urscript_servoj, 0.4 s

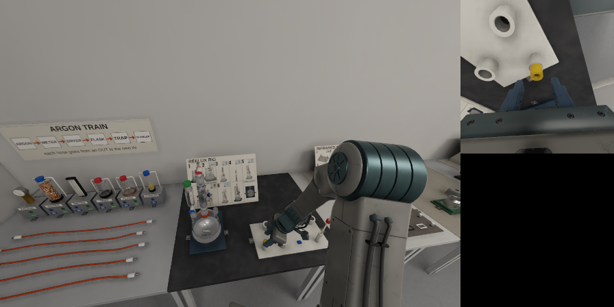R joints -1 26 5 133 48 27 -127, 419 119 81, 0 37 -93, -100 3 1, 46. Torso joints 517. Base. Camera 10 174 763, 82 23 -53, 27 -96 0
servoj([-0.0239, 0.4607, 0.0858, 2.3238, 0.8463, 0.4627, -2.2234])
rq_move(149)
set_torso([0.517])
set_base([0.000, 0.000, 0.0000])

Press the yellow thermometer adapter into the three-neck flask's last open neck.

servoj([0.0273, 0.5378, 0.1435, 2.3254, 0.9181, 0.3864, -2.3180])
set_base([0.000, 0.000, -0.0001])
